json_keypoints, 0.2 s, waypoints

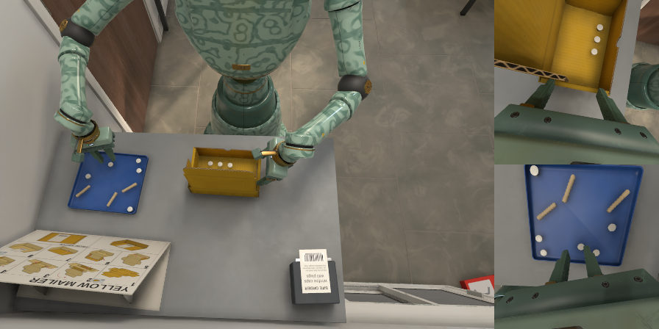R 450 -410 65, 16 5 -98, 25 -97 -1, 27. L 463 82 77, 0 -44 -90, -100 1 0, 79. Base. Camera 833 68 1029, -37 -3 -93, -6 100 -1
{"right": {"points": [430.0, -416.3, 183.6, 444.0, -387.0, 65.7, 455.7, -432.5, 65.2]}, "left": {"points": [463.2, 134.2, 184.5, 413.5, 82.2, 76.6, 512.2, 80.9, 76.9]}, "base": [0.0, 0.0, 0.000]}

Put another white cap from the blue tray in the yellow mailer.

{"right": {"points": [431.3, -423.3, 175.3, 445.3, -395.0, 57.1, 456.9, -440.5, 57.0]}, "left": {"points": [463.4, 132.3, 174.4, 412.3, 81.7, 66.3, 511.3, 80.7, 65.3]}}
